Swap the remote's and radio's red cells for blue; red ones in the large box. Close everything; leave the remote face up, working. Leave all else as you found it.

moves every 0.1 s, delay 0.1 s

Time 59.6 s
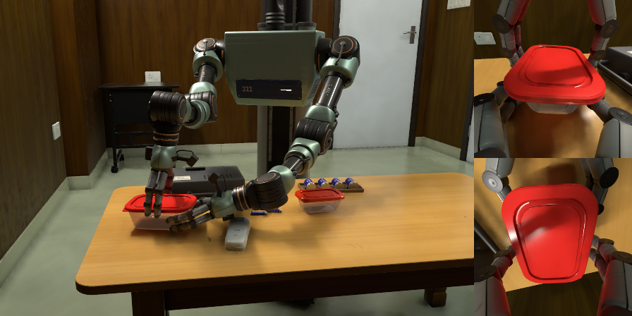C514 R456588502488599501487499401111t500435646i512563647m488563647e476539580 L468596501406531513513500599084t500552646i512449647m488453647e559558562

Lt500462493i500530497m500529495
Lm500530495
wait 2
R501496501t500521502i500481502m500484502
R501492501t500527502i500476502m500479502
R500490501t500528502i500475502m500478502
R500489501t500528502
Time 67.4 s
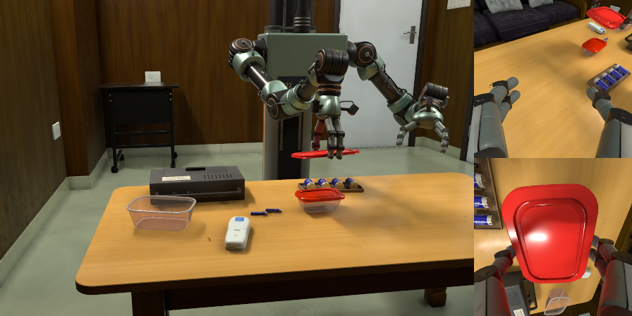C514 R562563529494598481521483404111t500435646i512562647m488563647e543540608 L644566572458556429414500551106t500562645i512439647m488439647e680561688

R496536499507499502500
R494547498509499503500
R495545498509499503500
R496539499507500502500
R497530500505500501500
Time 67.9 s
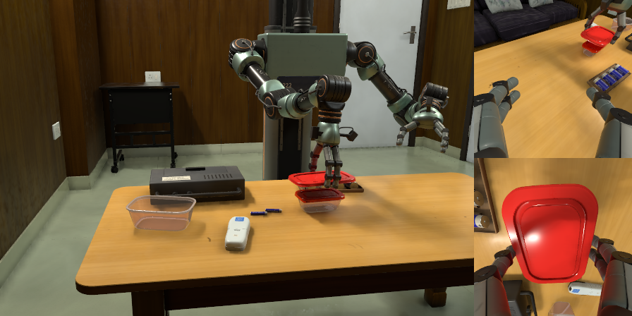C514 R560584529489599495522498403111t500435646i512562647m488563647e539539606 L644566572458556429414500551106t500562645i512439647m488439647e680561688

R498521500
R499514500
R500506501
hold
R499499501
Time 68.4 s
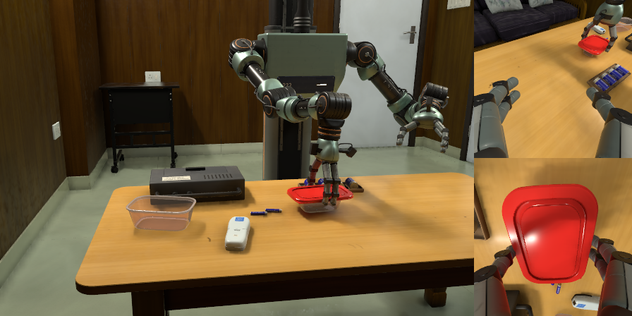C514 R560590529489599497522500402111t500435646i512562647m488563647e539538605 L644566572458556429414500551106t500562645i512439647m488439647e680561688

hold
Rt500521502i500481502m500484502
Rt500507501i500494501m500495501
Rt500499500i500501500m500501500
Rt500498500i500502500m500502500
Rt500497500i500503500m500503500
Rt500497500i500504500m500504500
Rt500494500i500506500m500507500
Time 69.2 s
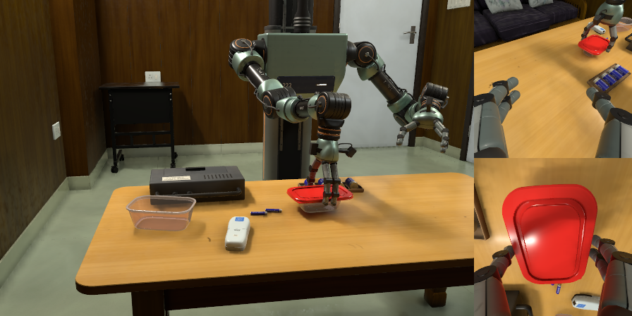C514 R559591529489599497522500402118t500431645i512566647m488566647e538539605 L644566572458556429414500551106t500562645i512439647m488439647e680561688

Rt500496500i500505500m500505500
hold
Ri500501500
hold
R500498500
R500496501
R500487501
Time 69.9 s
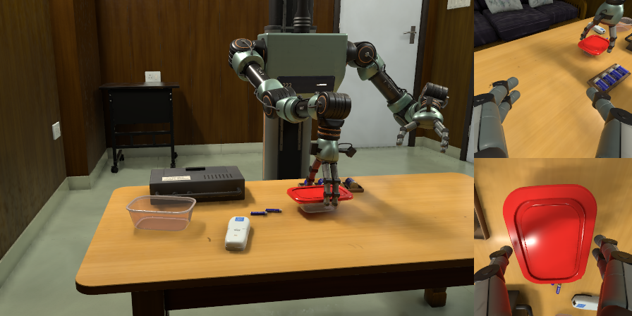C514 R560590529489599497522500402126t500426645i512572647m488572647e539538605 L644566572458556429414500551106t500562645i512439647m488439647e680561688

R499480501
R499483500
R499493501
hold
hold
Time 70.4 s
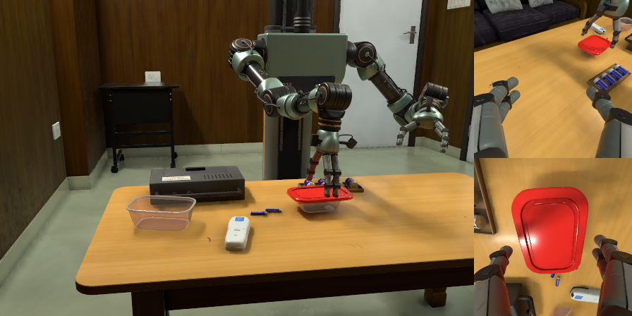C514 R559585529489599497522500402126t500426645i512572647m488571647e539538605 L644566572458556429414500551106t500562645i512439647m488439647e680561688

R486493501496499500500t500505500i500496500m500497499
R472488502491499499500t500513500i500488500m500489499
R461486504489500498500t500513500i500488500m500489500
R456484505487500498500t500510500i500489500m500488500
R451482505486499499500t500506500i500489500m500488500
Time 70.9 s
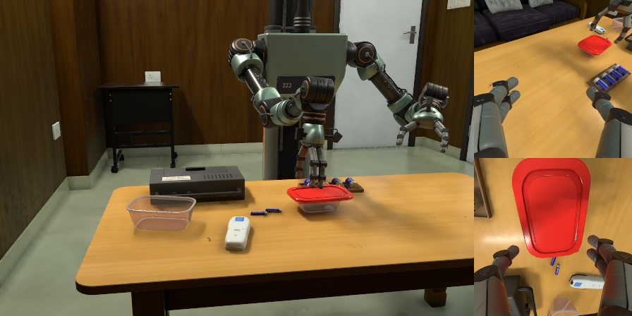C514 R546579530491598483523485404103t500440645i512559647m488560647e533551611 L644566572457556429414500551106t500562645i512439647m488439647e680561688

R448482505485499499500t500505500i500489500m500488500
R447483506485500499500t500505500i500489500m500488500
R449486508488500499500t500506500i500489500m500488500
R449488511492499499500t500508500i500488500m500488500
R449492513t500509500i500488500m500488500
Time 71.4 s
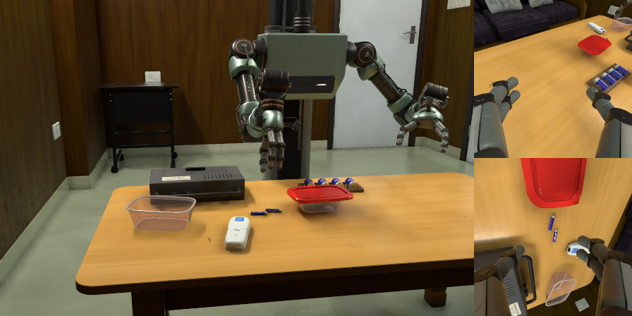C514 R520571533493592461524463410077t500448646i512543647m488542647e513564619 L644566572457556429414500551106t500562645i512439647m488439647e680561688

R449495516501499500500t500509500i500488500m500488500
R449498518504499500500t500509500i500488500m500488500
R449499519504500500500t500509500i500488500m500488500
R448499520504500500500t500511500i500489500m500490500
R453499519504499500500t500512500i500494500m500495500
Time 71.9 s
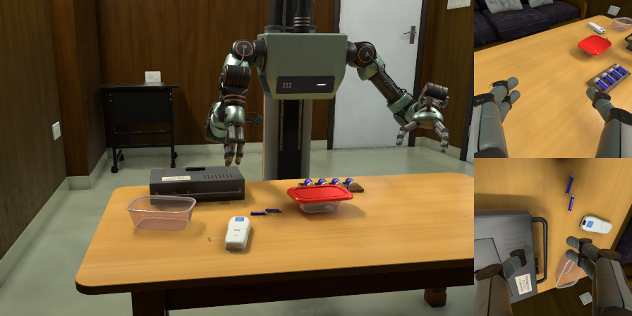C514 R494570542494593464525467409046t500462646i512525647m488525647e482563625 L644566572457556429414500551106t500562645i512439647m488439647e680561688

R471499512t500512500i500496500m500496500
Rt500512500
Rt500506498i500493498m500493498
Rt500503500i500499500m500499500
Rt500506499i500496499m500496499
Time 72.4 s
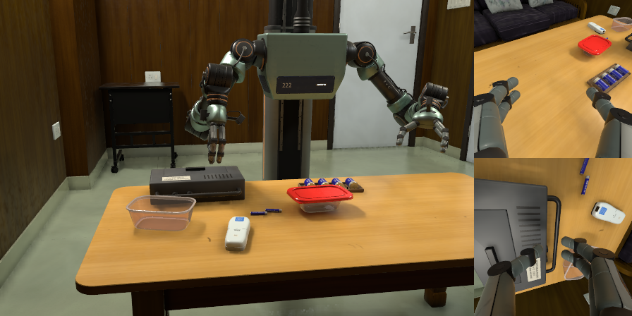C514 R487570545494594466525469408026t500476645i512519646m488518646e472560628 L644566572458556429414500551106t500562645i512439647m488439647e680561688

Rt500512497i500493498m500493498
Rt500501500i500502500m500502500
R500499500t500497501i500504501m500504501
hold
hold
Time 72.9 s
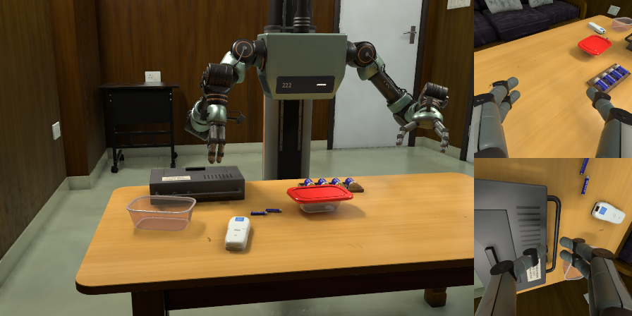C514 R487570545494594466525469408024t500479645i512520646m488520646e472560628 L644566572458556429414500551106t500562645i512439647m488439647e680561688

hold
R500497501 L500497501
R500492501e501493500 L500492501e499494499
R500485500e501486500 L500485501e499486499
R500478500e501480500 L500478501e499480499
R500474501e501477498 L500473501e501477498
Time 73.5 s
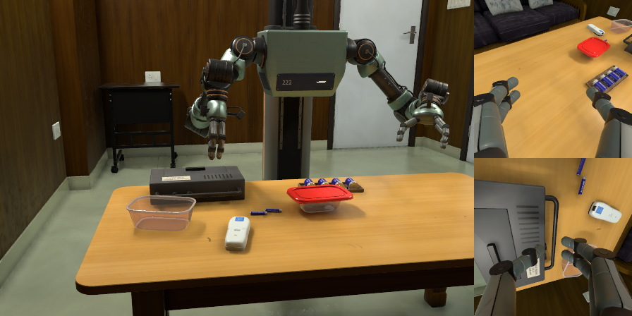C514 R487565545494594466525469408026t500478645i512521647m488521646e472555627 L644561572458556429414500551106t500562645i512439647m488439647e680556688

R500471501e500476498 L500471500e502476497
R500474501e500477498 L500474500e500477498
R500476501e501478500 L500477501e499478499
R500478501e501478500 L500478501e499479500
R500478500e500478500 L500477501e499479500
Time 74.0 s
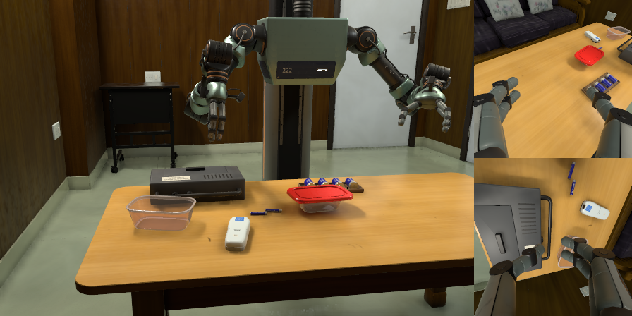C514 R487552545494594466525469408026t500478645i512521647m488521646e472543627 L644548572458556429414500551106t500562645i512439647m488439647e681544687

R500477500e500478500 L500477501e499479499
R500477500e500478500 L500477501e499479499
R500478501e500479500 L500478501e499480499
R500479501e500479500 L500478501e499480499
R500478501e500478500 L500477501e499479499
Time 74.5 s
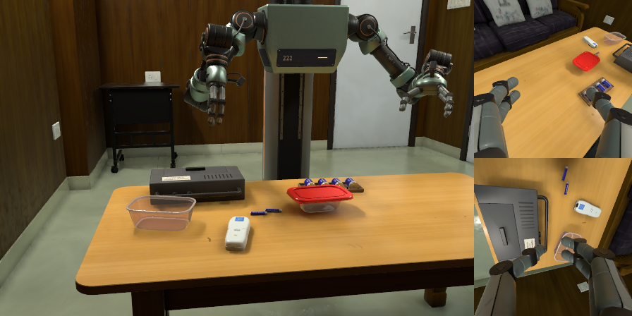C514 R487541545494594466525469408026t500478645i512521647m488521646e472532627 L644537572458556429414500551106t500562645i512439647m488439647e681532687

R500481501e500479502 L500481501e497481500
R500487501e501483503 L500487501e495485501
R500494501
hold
hold
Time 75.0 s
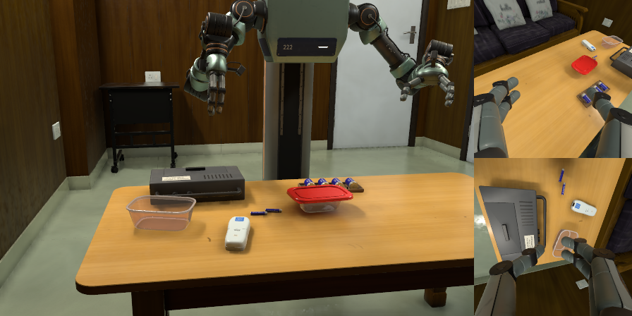C514 R487536545494594466525469408026t500478645i512521647m488521646e472525628 L644532572458556429414500551106t500562645i512439647m488439647e680526688

hold
hold
B499500499
B489500491
B474501479
B461502469
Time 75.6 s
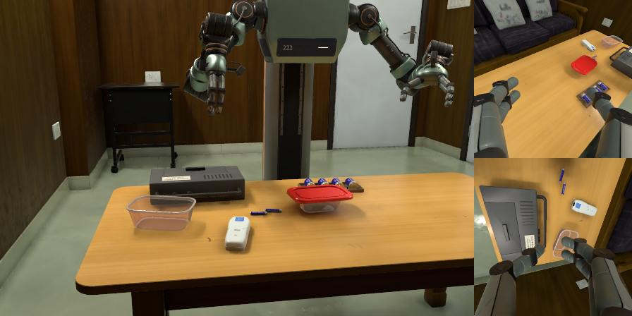C514 R485537547493594467524469408026t500478645i512521647m488521646e470525635 L642533572456557430415500553106t500562645i512439647m488439647e679526689

B460502468
B470501476
hold
hold
hold
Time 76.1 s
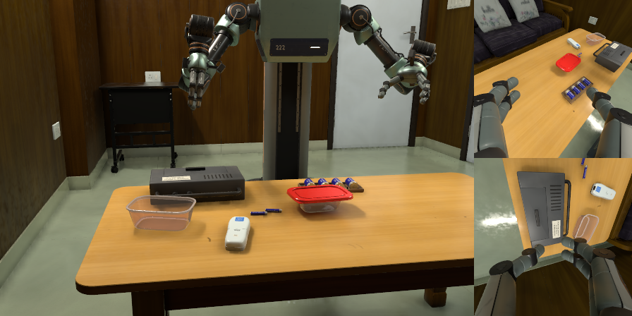C514 R472536570491594467517468407026t500478645i512521647m488521646e465525653 L631531583451556433419501559106t500562645i512439647m488439647e677526693

hold
hold
hold
hold
hold
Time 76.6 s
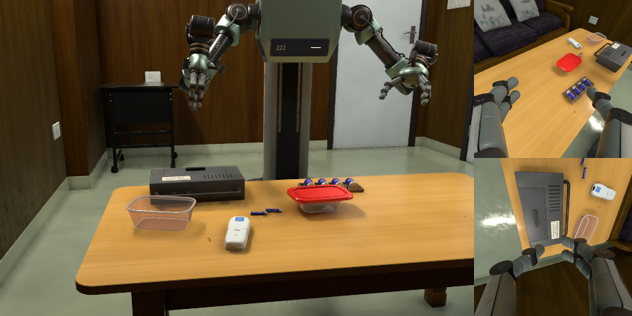C514 R472536569491594467517469407026t500478645i512521647m488521646e465525653 L631532581451556433419500559106t500562645i512439647m488439647e677526693

hold
hold
R500517500505500499500
R500535500509500498500
R501545499512500497500
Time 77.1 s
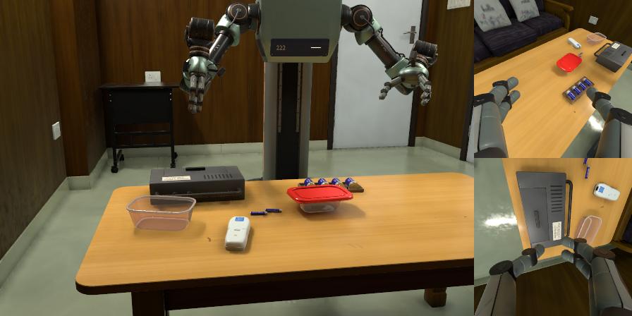C514 R472543569492596473516475405026t500478645i512521647m488521646e467527652 L631532581451556433419500559106t500562645i512439647m488439647e677526693

R500544499511500497500
R501544499512500496500
R500544500511500497500
R500544499511500497500
R500540499510500497500
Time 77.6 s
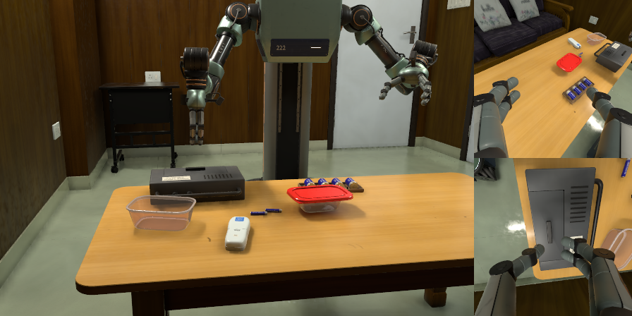C514 R472567568498600494515494401026t500478645i512521647m488521646e475529649 L631532581451556433419500559106t500562645i512439647m488439647e677526693

R500525500507500498500
R500509501
hold
hold
R498512500
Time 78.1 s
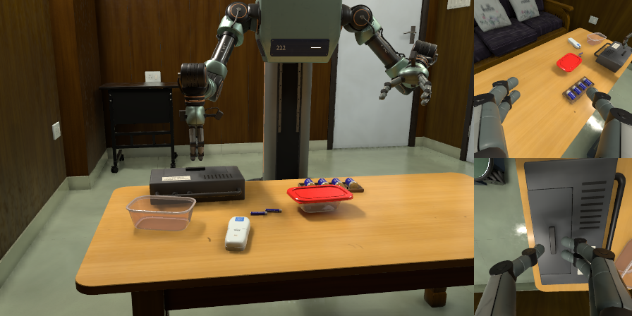C514 R472573568500600500515500401026t500478645i512521647m488521646e477528646 L631532581451556433419500559106t500562645i512439647m488439647e677526693

R496523500
R497524501
R499515501
R500507500
hold
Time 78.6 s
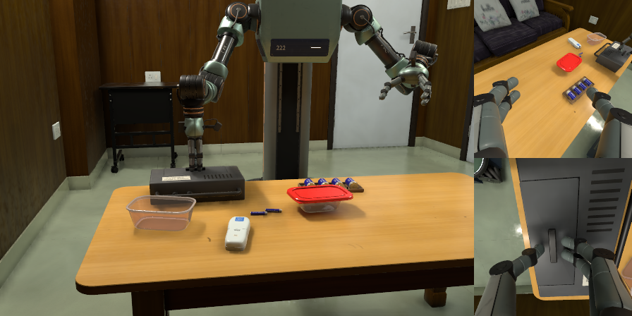C514 R471582568500600500515500401026t500478645i512521647m488520646e478529647 L631532581451556433419500559106t500562645i512439647m488439647e677526693

hold
hold
Rt500505500i500495500m500495500
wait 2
Rt500505500i500495500m500495500
Rt500505500i500495500m500495500
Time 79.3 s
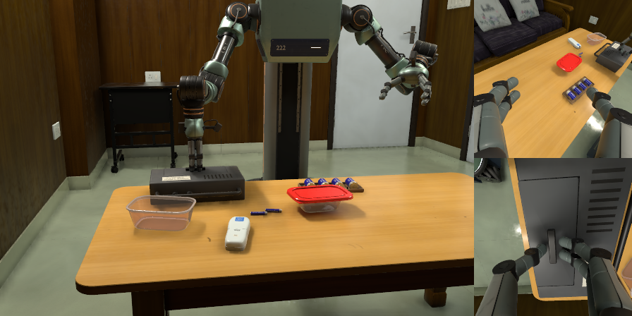C514 R471582568500600500515500401017t500482645i512516647m488516646e478529647 L631532581451556433419500559106t500562645i512439647m488439647e677526693

Rt500505500i500495500m500495500
Rt500505500i500495500m500495500
Rt500500499i500498500m500499500
Rt500508497i500494498m500494498
Rt500516493i500489495m500489495
Rt500522489i500484492m500484492
Rm500485493
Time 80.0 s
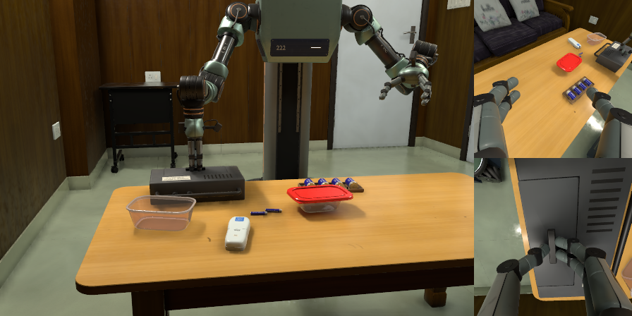C514 R471582568500600500515500401006t500488645i512511646m488511646e478529647 L631532581451556433419500559106t500562645i512439647m488439647e677526693

Ri500484493m500484493
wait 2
R500495501
R500491501
R500485500
R500479500
R502476501
R505474501500504500500
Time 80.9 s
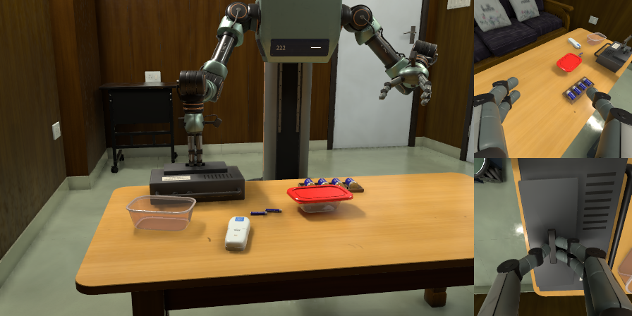C514 R471577568500600500515500401006t500488645i512511647m488511646e477528647 L631532581451556433419500559106t500562645i512439647m488439647e677526693

R519476500500516500500
R535484500500529500500
R546491499500537500500
R549496499500540500500
R551499499500541499500
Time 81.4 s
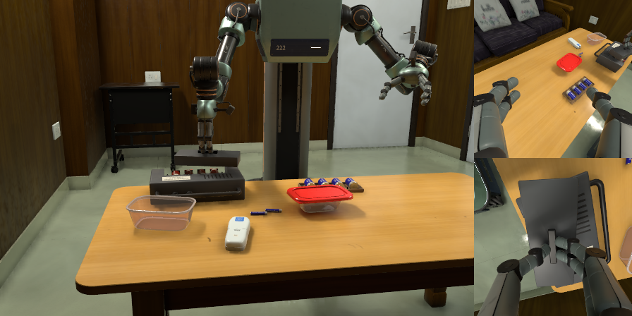C514 R486568568500600500474499403006t500488645i512511647m488511646e488530644 L631532581451556433419500559106t500562645i512439647m488439647e677526693

R551499499500542499500
R550499499500542500500
R549499499500541500500
R549502500500542500500
R545505500500541500500
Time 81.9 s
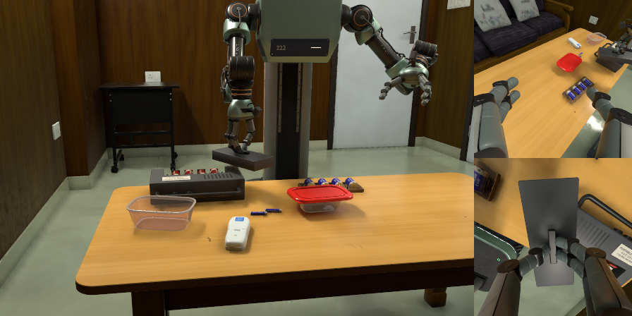C514 R512568567500600500416500445006t500488645i512511647m488511646e509531643 L631532581451556433419500559106t500562645i512439647m488439647e677526693

R536517500500531499500
R527530499500521499500
R515542500500511500500
R508546500500506500500
R502538501
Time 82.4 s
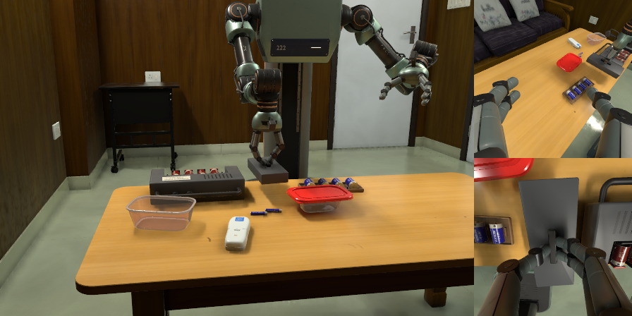C514 R527582566500600500401500484006t500488645i512511647m488511646e517531645 L631532581451556433419500559106t500562645i512439647m488439647e677526693

R500522501
R499510501
hold
hold
hold
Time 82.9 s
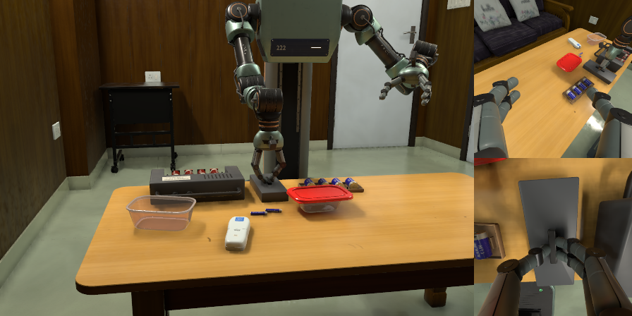C514 R527591566500600500401500485006t500488645i512511647m488511646e517531645 L631532581451556433419500559106t500562645i512439647m488439647e677526693

Rt500510496i500491497m500491497
R500498501t500501500i500499500m500499500
Rt500499500i500502500m500501500
Rt500498500i500503500m500503500
Rt500497499i500504499m500504499
R499497500t500492500i500508500m500509500
R498489502499499500500t500484500i500516500m500516500
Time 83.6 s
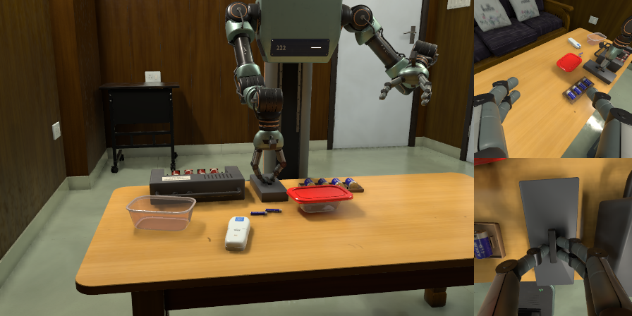C514 R527591566500600500401500485014t500484645i512515646m488515646e517532645 L631532581451556433419500559106t500562645i512439647m488439647e677526693

R497481504499495500500t500477500i500522500m500522500
R496483511499483499500t500473500i500526500m500526500
R493489516499470499500t500472500i500528500m500528500
R491494520499462499500t500476500i500526500m500526500
R491494521499461500500
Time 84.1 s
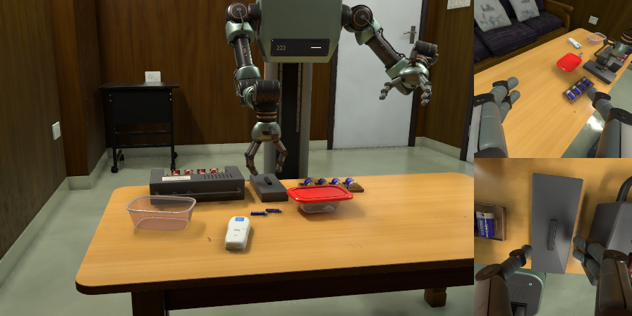C514 R525585571501600498410500457081t500450646i512548647m488548647e516536651 L631532581451556433419500559106t500562645i512439647m488439647e677526693

R491494522499461500500t500492500m500509499
R490494522499460500500
R490494521499461499500
R490495521498460499500
R490495521498460500500
